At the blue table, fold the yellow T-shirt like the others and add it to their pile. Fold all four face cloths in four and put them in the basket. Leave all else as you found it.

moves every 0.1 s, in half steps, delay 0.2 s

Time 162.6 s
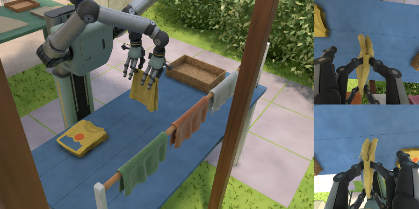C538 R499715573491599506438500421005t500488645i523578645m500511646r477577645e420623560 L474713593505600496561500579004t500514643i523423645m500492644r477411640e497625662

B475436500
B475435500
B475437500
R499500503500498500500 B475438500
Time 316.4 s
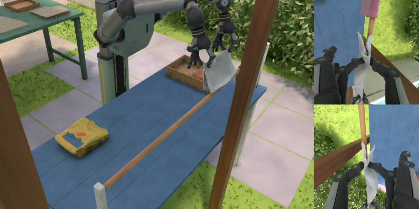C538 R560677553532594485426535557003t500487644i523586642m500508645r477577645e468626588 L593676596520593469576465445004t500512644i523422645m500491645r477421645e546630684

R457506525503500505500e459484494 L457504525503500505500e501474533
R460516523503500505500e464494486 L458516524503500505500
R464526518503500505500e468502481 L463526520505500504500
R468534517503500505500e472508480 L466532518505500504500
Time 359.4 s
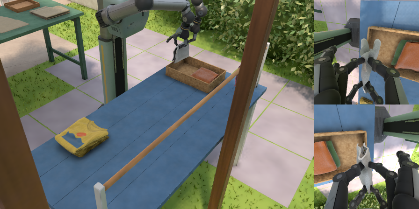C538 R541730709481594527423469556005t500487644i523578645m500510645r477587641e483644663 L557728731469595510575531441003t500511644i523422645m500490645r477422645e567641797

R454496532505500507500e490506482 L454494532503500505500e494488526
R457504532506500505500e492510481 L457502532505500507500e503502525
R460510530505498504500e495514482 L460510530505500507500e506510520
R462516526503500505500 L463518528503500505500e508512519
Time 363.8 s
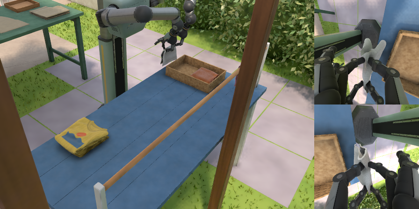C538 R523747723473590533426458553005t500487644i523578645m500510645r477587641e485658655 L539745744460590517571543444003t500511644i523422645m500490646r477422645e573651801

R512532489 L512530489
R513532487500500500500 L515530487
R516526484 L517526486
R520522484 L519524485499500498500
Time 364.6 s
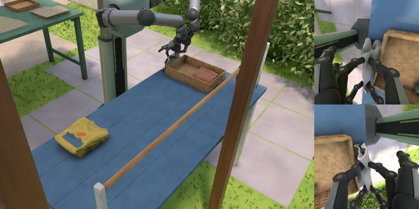C538 R531757716472590533426458553005t500487644i523578645m500510645r477587641e489663657 L547756737460590517571542444003t500511644i523422645m500490646r477422645e574657793

R527512479498500497500 L527510479497500495500
R525510480497500495500 L526510482497500495500
R525508480497500495500t500512495e507496510 L528510481497500495500
R527508479495500493500e505492511 L527510479495500493500
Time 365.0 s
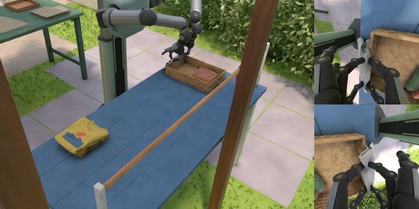C538 R537760712474591532425460554005t500487644i523578645m500510645r477587641e491664660 L553758733462591515572539443003t500511644i523422645m500490645r477422645e574657789

R527508479494502492500 L529510478494500492500
R527510479494502492500 L527510479494500492500
R525510480495500493500 L525512480494500492500
R525514480495500493500 L525514480495498493500
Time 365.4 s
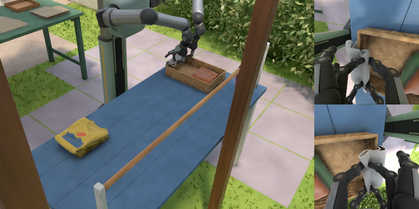C538 R543762707479593529424466555005t500487644i523578645m500510645r477587641e492663662 L559760728467593512574534442003t500511644i523422645m500490645r477422645e573658786

R525514480494500492500 L525516483495498493500e503516491
R525516480494500492500 L525516483494500492500e507522495
R522518482494500492500 L522516482494500492500e505520494
R522520482494502492500 L522520482494500492500
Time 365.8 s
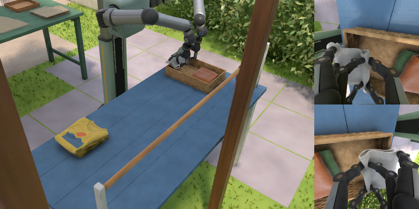C538 R549765702484595525422472556005t500487645i523578645m500510645r477587641e493664664 L565763724471595509576528441003t500511644i523422645m500490645r477422645e574661784

R520520484494502492500 L520522484494500492500
R520520486494500492500 L518524488494500492500
R516520489494500495500 L516524489494500492500
R514520488494500495500 L513524491494500492500
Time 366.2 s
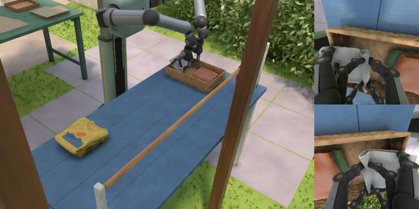C538 R554769699489597521421479558005t500487645i523578645m500510645r477587641e495666664 L570767720476597505577522440003t500511644i523421644m500490645r477422645e574663782

R512518489495500493500 L513518491494500492500
R510516490497500495500 L510516490494498495500
R510514490497500495500 L510514490495498496500
R510514493497500495500 L510512493498500497500
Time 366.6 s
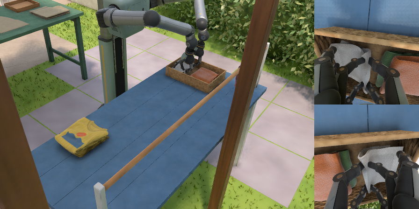C538 R557773696493598518421483559005t500487645i523578645m500510645r477587641e496668666 L573772717481598501578516440003t500511644i523422645m500491645r477422645e575666782

R505512494 L508512494498500497500
R504510495498500497500 L504510495498500497500
R505508497 L502508496498500497500
R503506498 L503506498498500497500
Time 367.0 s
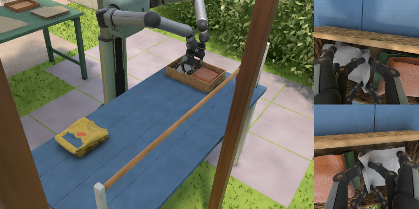C538 R559775695495599516420486559005t500487645i523578645m500509645r477587641e496670666 L575774716483598500579514440003t500511644i523422645m500491645r477422645e575667781

R501504497499500498500 L502506499
R499504498 L500504500
hold
hold
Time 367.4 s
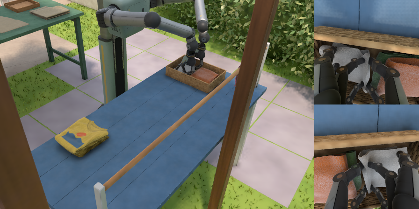C538 R560776694496599515420488559005t500487645i523578645m500509645r477587641e497671666 L576775715484599499579512440003t500511644i523422645m500491645r477422645e575668781

hold
R500500500 L502502499t500489496m500514494
R502500499 Lt500490496
R502500496t500509496i500506497m500489496r500504497 L501502497t500493497i500494497m500510496r500493497
R501500497t500502499i500514492m500498500r500507495 L502500496t500499499i500484491m500502499r500483491
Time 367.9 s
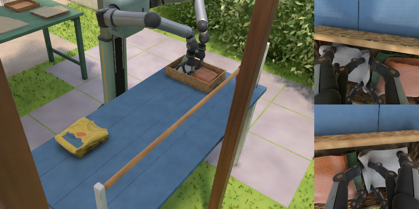C538 R560776694496599515420488559005t500487645i523578645m500509645r477587641e497671666 L576775715484599499579512440003t500511645i523422645m500490645r477422645e575668781

R502500499t500496500i500522485m500506502r500513490 L503500498t500506500i500482489m500494501r500481489
R503500498t500497500m500505501r500513490 L502500499t500503500m500496501r500485490
Rt500495500i500513490m500507501 L502502499t500506500i500489492m500493501r500490492
R501500497t500497500 L502500496t500503500i500492494m500495501r500493494
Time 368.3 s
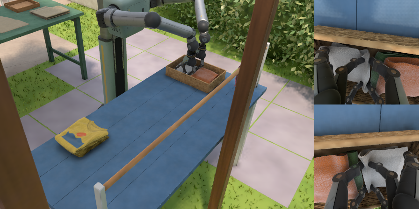C538 R561776693496599515420487559012t500484645i523596634m500514646r477598633e497671667 L577775715484599499579512440010t500515645i523406636m500487646r477404635e575668780

R502500496499500498500t500496500i500502499m500505500 L502500496499500498500t500505500i500494495m500492501
R503500498498500497500t500496500i500501499 L503500498498500497500t500504500m500492501
R503500498497500495500t500497500 L502500499497500495500
R502500499497502495500 L503498498497500495500m500495500
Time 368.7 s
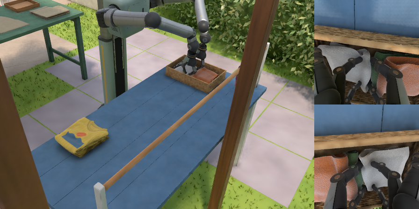C538 R562776692497599515420489559021t500480645i523602629m500519647r477602629e497671667 L578775714485599498579511440021t500519645i523398630m500480647r477398630e575668780

R502500496497502495500 L502498496498500497500
R502500496 L502500496498500497500t500501500m500499500
R503498498498500497500 L502502496497500495500m500503500
R502498499497500495500t500498500m500502500 L502498499t500503500m500502500
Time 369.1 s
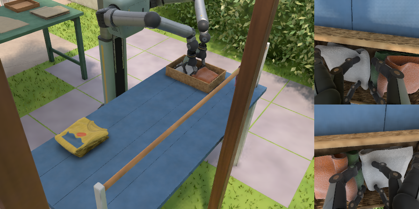C538 R563776692500599513420492560023t500479645i523602629m500520646r477602629e497670666 L579774713488599496579507440027t500520645i523398629m500476647r477398629e575667781

R499490498 L500490500498500497500
R499482498498500497500 L499482498498500497500m500501499
R500478500 L499478498498500497500
R498478501499500498500 L498478501m500501500
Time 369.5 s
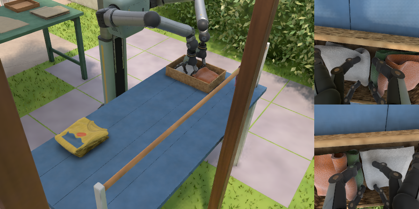C538 R564773691503599511420496560026t500478645i523602629m500521647r477602629e496668665 L580772713490599494579504439027t500523645i523398629m500478647r477398629e575666782

R497478499498500497500 L498478501499498498500
R497478499t500498500m500502500 L498478501498498497500t500503500m500497500
R498482501499500498500t500497500m500503500 L497484499m500497500
R498486501t500498500m500501500 L497486499t500502500m500498500
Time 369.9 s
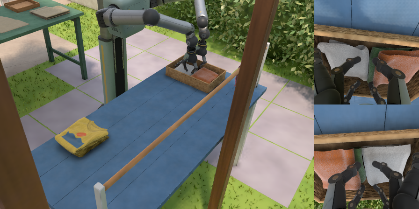C538 R564769691505599509420498560027t500477645i523602629m500522647r477602629e494665665 L580767713492599493580502440028t500524645i523398629m500478647r477398629e575663785

R497482499499500498500t500495500m500504500 L498482501499500498500t500504500m500496500
R496472498498500497500t500498500m500501500 L498474501498500497500t500502500m500498500
R494460499495500496500t500495500m500505500 L498464501499500496500t500505500m500495500e493474507
R494450499495500496500t500499500m500501500e487462502 L498456501498500494500t500502500m500498500e491468508
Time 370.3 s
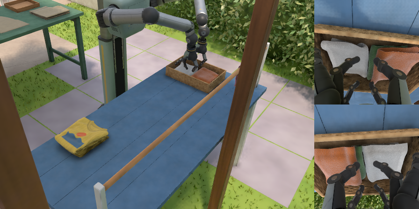C538 R564764691506599508420500560034t500473645i523602629m500525647r477602629e493662664 L580763713494599492580500440035t500527645i523398629m500474646r477398629e575661786

R494446495497500495500t500496500m500504500e483458500 L498452501498500494500t500504500m500496500
R492444491495500496500t500496500m500504500 L499450503497500495500t500503500
R490446490495500496500 L499448503497500495500
R488444486495500496500m500502500 L499446503498500494500
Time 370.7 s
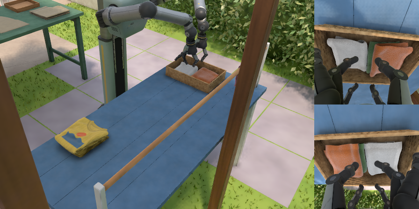C538 R563752690509599505420505560041t500470645i523602629m500529647r477602629e489653664 L580753713498599490580496440042t500530645i523398629m500471647r477398629e573654789

R486446483495502496500 L501448502498500494500
R485448481495502496500 L501448502497500492500
R482452481495500496500 L502452503498500494500
R481456479497500495500 L502454503497500495500
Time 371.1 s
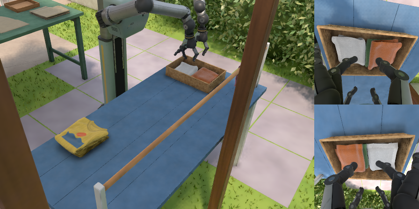C538 R560740686512599501421509560045t500468645i523602629m500530647r477602629e484645662 L581741713503599488580490440044t500532645i523398629m500470647r477398629e571648793

R484464480497500495500 L502462503497500495500
R488472482496500498500 L501470504e490480507
R490484490 L501480504501500497500
R494490495 L501488502
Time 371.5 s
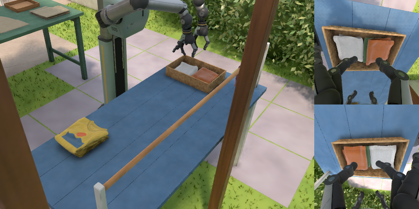C538 R557732682515599498421513560045t500468645i523602629m500530647r477602629e478640660 L582732714506599486579487441044t500532645i523398629m500470647r477398629e569644796

hold
R497500499499500498500
R498502501
hold
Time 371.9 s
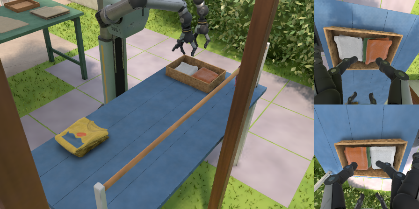C538 R557731681515599497421514560045t500468645i523602629m500530647r477602629e477639659 L582730714507599486579486441044t500532645i523398629m500470647r477398629e568643796

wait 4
L497500499
hold
hold
hold
B503499500
B510497500
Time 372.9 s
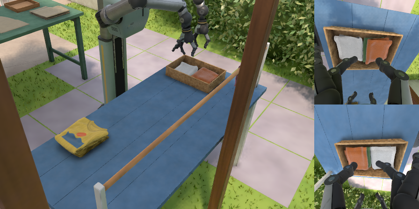C538 R557731681516599497421514560045t500468645i523602629m500530647r477602629e477639659 L582730714507599486579486440044t500532645i523398629m500470647r477398629e568643796

B520494500
L501504497 B530491500
B538488500
B544487500
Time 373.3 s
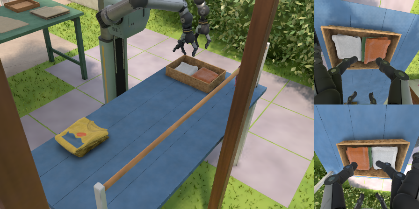C538 R560730677516599497421515560045t500468645i523602629m500530647r477602629e482640653 L585730710507599486579486441044t500532645i523398629m500470647r477398629e573643789

B548486500
B549486500
B547486500
B543487500
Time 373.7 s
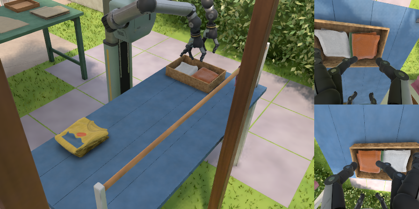C538 R573731660516599497421514560045t500468645i523602629m500530647r477602629e494640636 L598731693507599486579486440044t500532645i523398629m500470647r477398629e586643772

B538488500
B532490500
B522493500
B512497500
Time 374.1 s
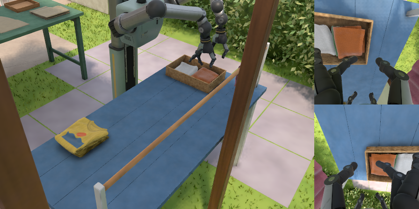C538 R584731644516599497421514560045t500468645i523602629m500530647r477602629e505639621 L609731677507599486579486440044t500532645i523398629m500470647r477398629e596643758

hold
hold
hold
hold
